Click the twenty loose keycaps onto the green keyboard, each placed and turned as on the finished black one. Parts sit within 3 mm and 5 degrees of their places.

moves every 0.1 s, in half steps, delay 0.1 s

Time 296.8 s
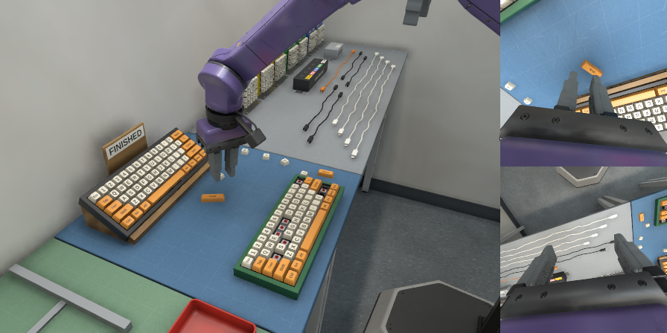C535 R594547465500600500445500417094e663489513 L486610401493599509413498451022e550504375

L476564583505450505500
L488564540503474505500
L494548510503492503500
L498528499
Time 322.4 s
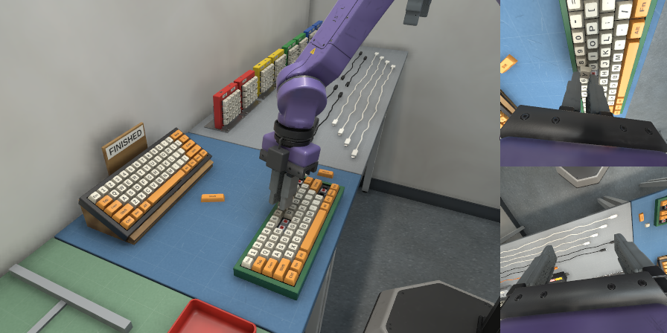C535 R594547465500600500445500417094e663489513 L514613379489599487580500439014e572493400

L506512478498472501500
hold
L502500499
L500500500500500500500
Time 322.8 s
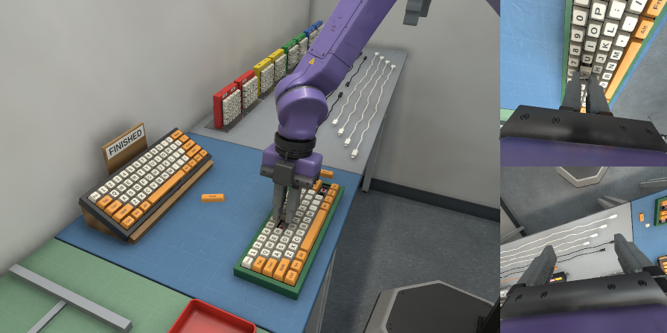C535 R594547465500600500445500417094e663489513 L515615374492599485589500455014e570496401

hold
hold
L500508500
L500514500
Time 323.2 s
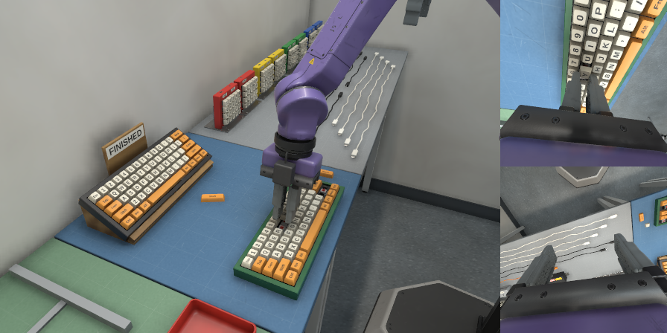C535 R594547465500600500445500417094e663489513 L515615374492599485590500455014e570496401

L500516500
L500512500
hold
L500502500
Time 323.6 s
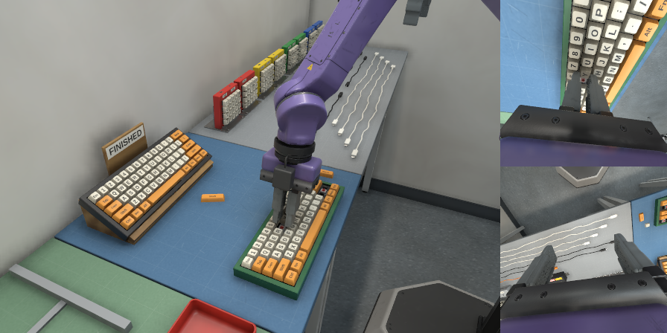C535 R594547465500600500445500417094e663489513 L515617374492599485589500455014e568497401

hold
hold
L500502500500500500508
hold
hold
